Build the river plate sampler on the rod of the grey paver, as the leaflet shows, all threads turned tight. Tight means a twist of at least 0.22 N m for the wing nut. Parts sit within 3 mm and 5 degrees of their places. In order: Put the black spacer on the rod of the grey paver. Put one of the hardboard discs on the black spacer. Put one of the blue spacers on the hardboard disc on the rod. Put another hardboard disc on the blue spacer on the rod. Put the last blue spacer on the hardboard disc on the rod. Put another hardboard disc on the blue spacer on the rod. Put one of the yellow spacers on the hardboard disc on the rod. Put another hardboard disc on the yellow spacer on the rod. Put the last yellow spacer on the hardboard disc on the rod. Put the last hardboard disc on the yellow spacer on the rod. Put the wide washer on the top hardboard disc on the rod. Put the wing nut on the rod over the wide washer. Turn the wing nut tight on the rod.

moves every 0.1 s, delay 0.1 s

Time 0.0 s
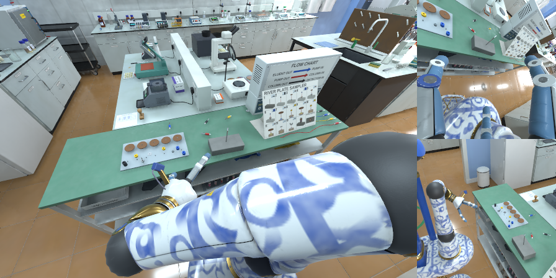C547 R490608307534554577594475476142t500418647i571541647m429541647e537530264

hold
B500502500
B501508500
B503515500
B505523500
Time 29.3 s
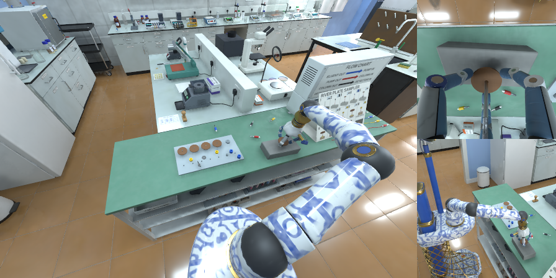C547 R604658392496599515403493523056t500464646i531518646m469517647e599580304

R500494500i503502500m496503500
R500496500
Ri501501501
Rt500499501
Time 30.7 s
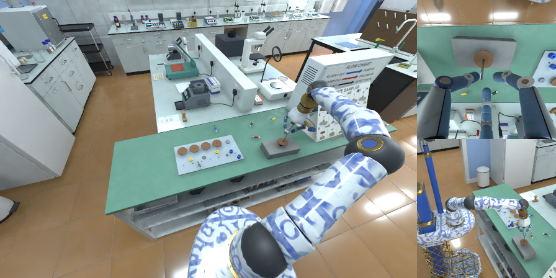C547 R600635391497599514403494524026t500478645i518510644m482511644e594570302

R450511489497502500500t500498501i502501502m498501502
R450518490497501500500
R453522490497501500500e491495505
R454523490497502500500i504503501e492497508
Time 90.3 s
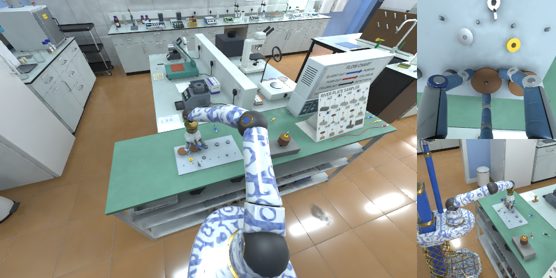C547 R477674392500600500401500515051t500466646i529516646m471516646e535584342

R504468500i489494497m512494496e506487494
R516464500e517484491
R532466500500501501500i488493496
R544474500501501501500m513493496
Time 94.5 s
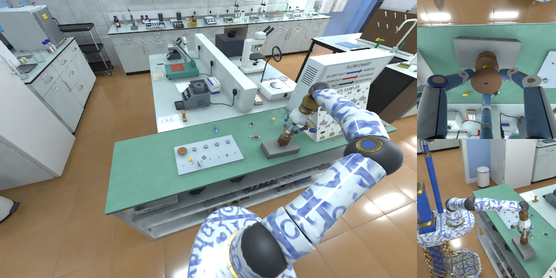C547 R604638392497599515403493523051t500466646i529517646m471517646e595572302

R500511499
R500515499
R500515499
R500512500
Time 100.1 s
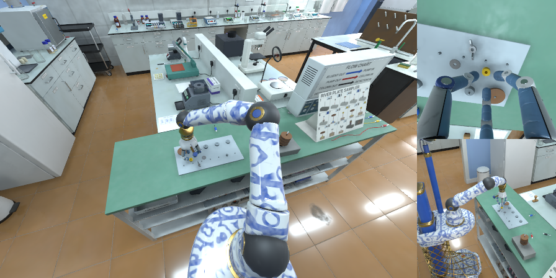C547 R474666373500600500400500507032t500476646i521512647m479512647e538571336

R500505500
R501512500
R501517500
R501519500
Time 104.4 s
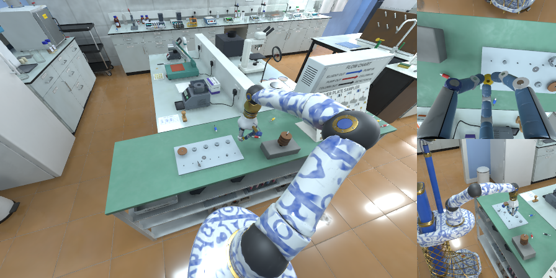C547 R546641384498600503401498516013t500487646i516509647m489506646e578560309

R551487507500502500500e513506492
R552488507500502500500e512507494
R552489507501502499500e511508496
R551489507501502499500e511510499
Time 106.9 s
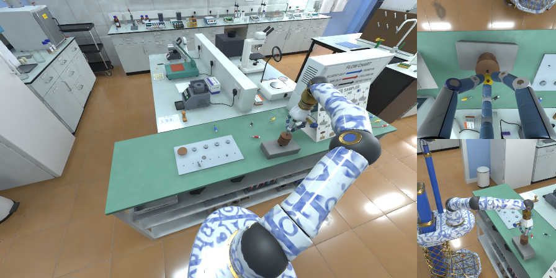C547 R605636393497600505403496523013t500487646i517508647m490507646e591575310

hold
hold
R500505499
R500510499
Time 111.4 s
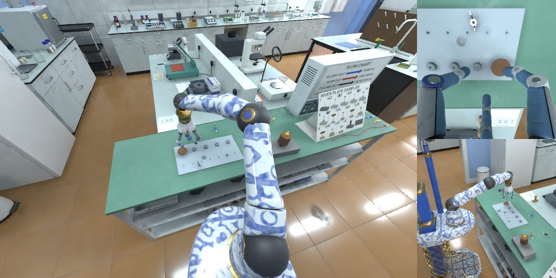C547 R468654387500600500403500524068t500458646i536521647m464521646e532573337

R478522498
R492518499
R499509500
hold
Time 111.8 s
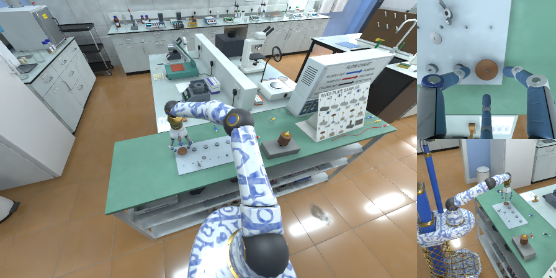C547 R460663387500600500403501524068t500458646i536521647m464521646e523580340

hold
hold
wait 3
R500507500
R500515500
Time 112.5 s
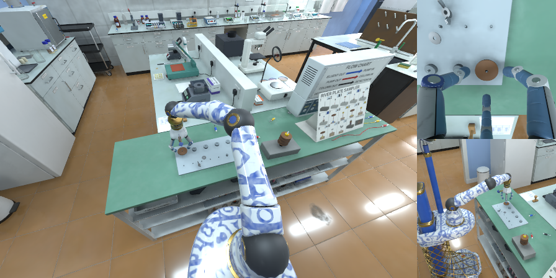C547 R460663387500600500403500524068t500458646i536521647m464521646e523580340

R500520500e501512505
R500521500
R500518500
R500512499
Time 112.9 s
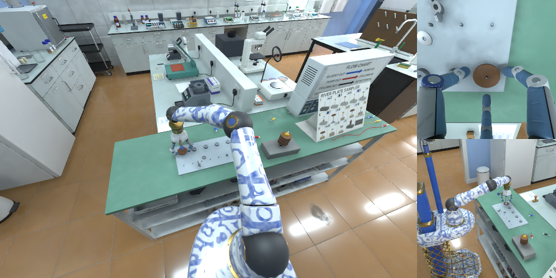C547 R460671387500600500403500524068t500458646i536521647m464521646e523584342

R500506499
hold
hold
hold
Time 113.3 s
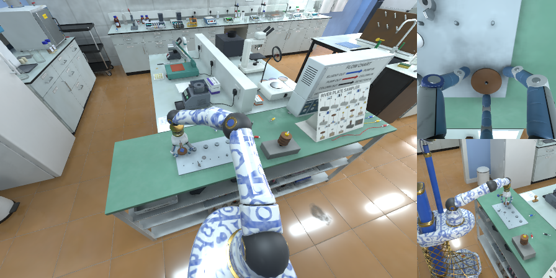C547 R460674387500600500403500524068t500458646i536521647m464521646e523586342

hold
Rt500502500i498499500m502499500
Rt500505500i496497500m504498500
hold
Rt500505500i496497500m504497500
Rt500505500i495498500m504497500
Rt500501500i499500500m501499500
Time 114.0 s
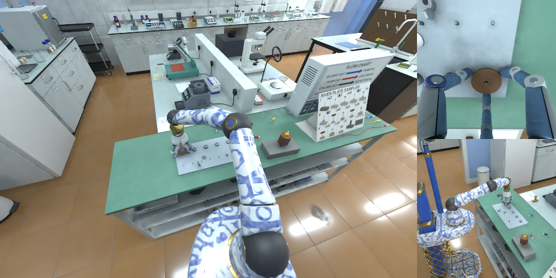C547 R460674387500600500403500524058t500463646i533518647m467519647e523586342

Rt500508498i489494497m511494497
Rt500516495i479488492m521488492
R500499500t500519493i475486489m525486489
R500495500t500517494i478488491m522488491
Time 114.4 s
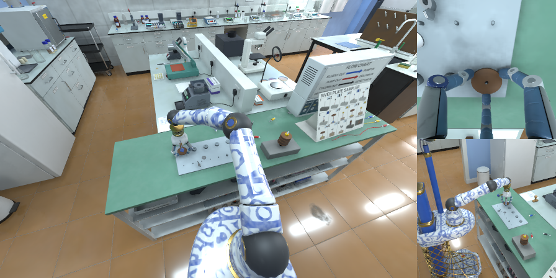C547 R460674387500600500403500524052t500466646i529517646m470517646e523586342

R500489500t500514496i481489493m520489493
R501480500t500512496i484491494m517491494
R503471500t500511497i485492495m516491495
R514465501t500510497i486493495m515492495
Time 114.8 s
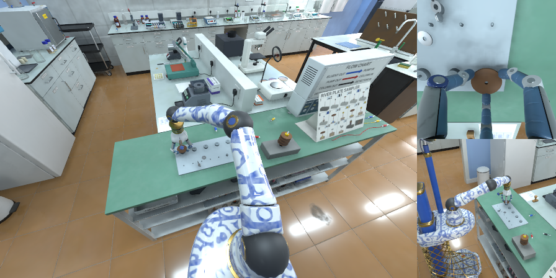C547 R460668387500600500403500524051t500467646i529516646m470517646e523583341

R528465501
R541473502501500501500i487493495m514493495e536479491
R549483502i487493496e542482490
R552489502501500500500t500509498e540484488
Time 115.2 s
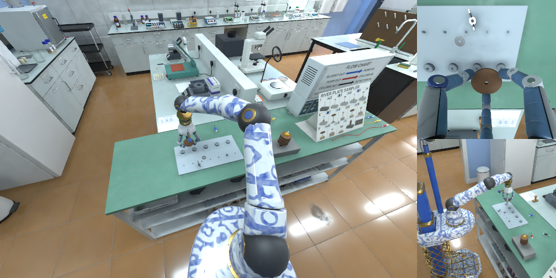C547 R474655387499600502403499524051t500467646i529516646m470517646e533574337

R552489502501500500500
R552489502
R554489502500500500500i488494496m513493496
R553489502501500500500t500509497
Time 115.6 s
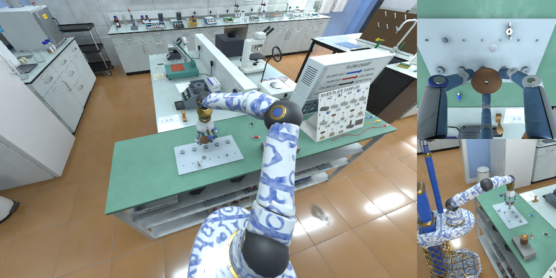C547 R497651388499600504403498524051t500466646i529516646m470517646e550566331

R552489502501500500500m512494496e533492481
R553489502501500500500i489495496e532495481
R553490502501500500500e529495480
R552490501501500500500i488494496m513493496e526495480
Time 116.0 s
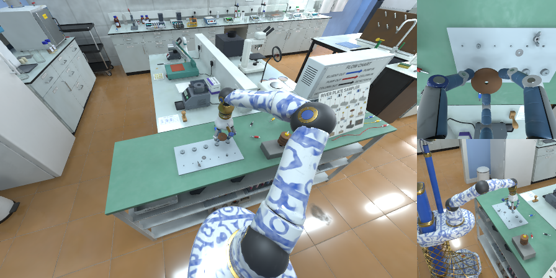C547 R520646389498600506403496523051t500467646i529516646m470517646e564562322

R552489502501500500500t500509497i487493496m514493496e524497481
R553489502501501500500e522498481
R553489502502501500500e521499482
R553490502t500510497i486493495m515492495e520501483
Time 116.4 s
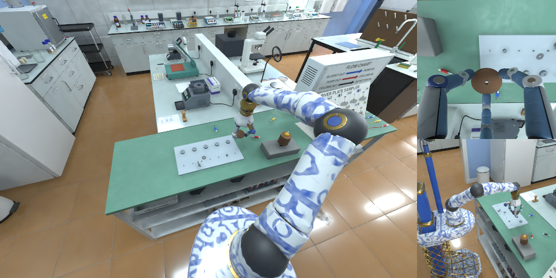C547 R542641390497600508403495524051t500467646i529516646m470517646e575561313

R553490501501500500500e518503485
R552490502501500500500e517504486
R552490501502500500500e516505488
R552490501e515507490
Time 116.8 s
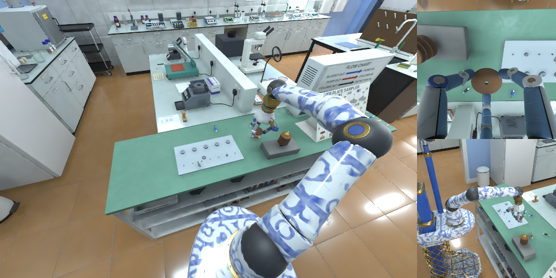C547 R565637391496599511403494523051t500467646i529516646m470517646e584562306

R552491501501500499500e514509492
R553493502501500499500
R553495502502500500500
R550498501
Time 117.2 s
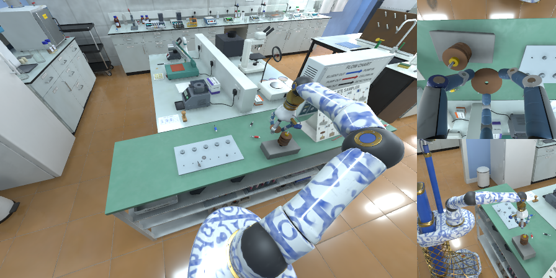C547 R588633392496599513403493523051t500467646i529516646m470517646e590566303

R543502501
R528506501501501499500
R514510501
R504507500
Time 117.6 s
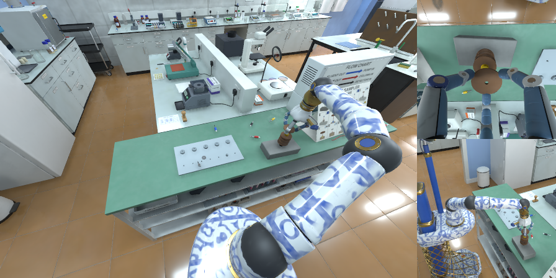C547 R604634392495599514403492523051t500467646i529516646m470517646e594571303

hold
hold
hold
hold
hold
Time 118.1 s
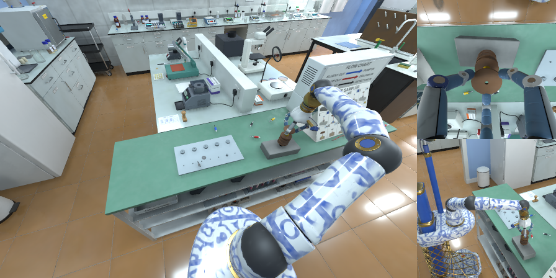C547 R604636392496599515403492524051t500467646i529516646m470517646e594572303

hold
R501503499
R501506499
R500506500
R500504500
R500502500
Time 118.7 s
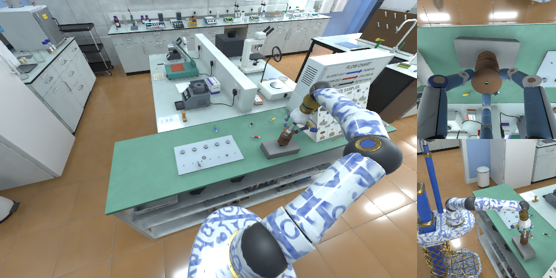C547 R604638392496599515403492524051t500467646i529516646m470517646e595572303

hold
R500500500
hold
hold
R500505499e504504499
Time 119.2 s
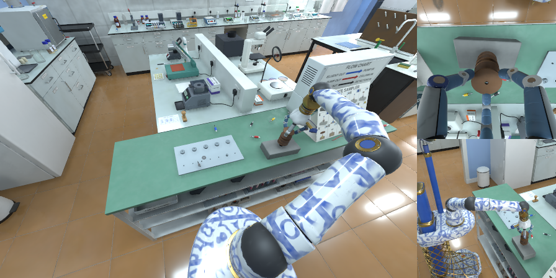C547 R605638392496599515403492524051t500467646i529516646m470517646e595573303

R500510499
R500510499
R500508499
R500505499
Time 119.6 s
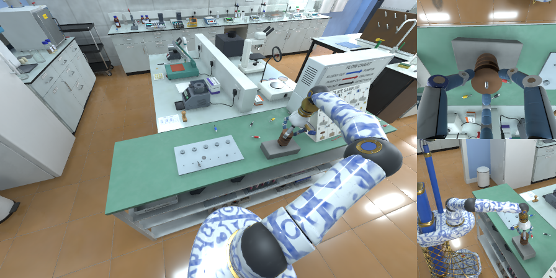C547 R604642392496599515403492524051t500467646i529516646m470517646e596574302

hold
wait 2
Rt500507498i489495497m513492496
Rt500496502i502502503m500500502
Rt500473505i522513505m481512505
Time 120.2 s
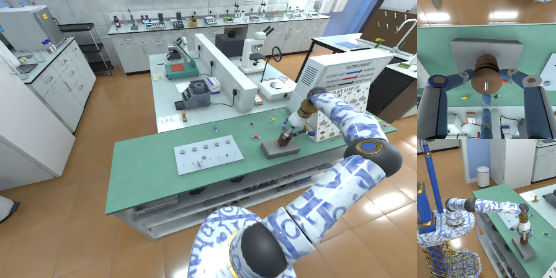C547 R604643392496599515403492524051t500467646i529517646m469517646e597575302

Rt500460503i534519503m465521502
Rt500461499i536520498m467519499
Rt500478497i522512496m478512496
Rt500489497i512507496m489506496
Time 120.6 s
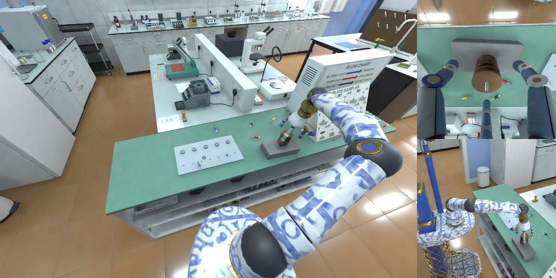C547 R605643392496599515403492524123t500429650i559534650m440535650e597574302

Rt500494498i505503498
hold
R500499500t500503500i499499500m501500500
R500494500t500513500i494496500m506497500
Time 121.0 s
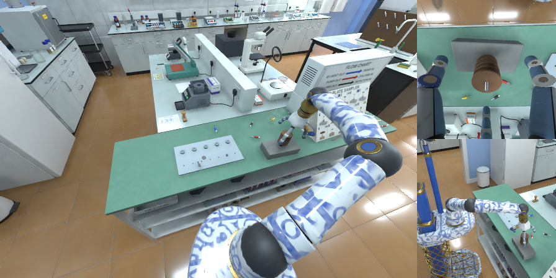C547 R605643392496599515403492524142t500417647i571541647m429540647e596574302

R499487500i490494500m511494500
R491479499t500510499i491495499m510495499
R480473498499502500500t500506499i491495499m509495499
R466481496498504500500t500506500i490495500m510494500
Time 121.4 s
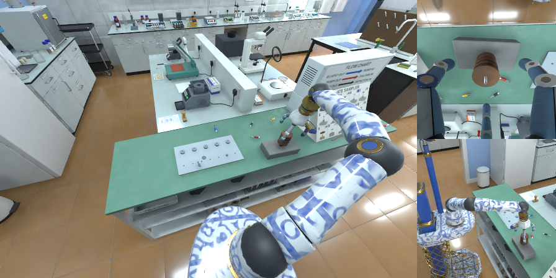C547 R603638391496599515403492524123t500430647i561535647m440535647e595572302

R455495495498506500500t500505500i489494500m511494500e488483497
R450505494498506500500t500506500i489494500m511493500e489486498
R449509494498506501500t500507500i490494500m511494500
R448512494498506501500t500508500i490494500m511494499
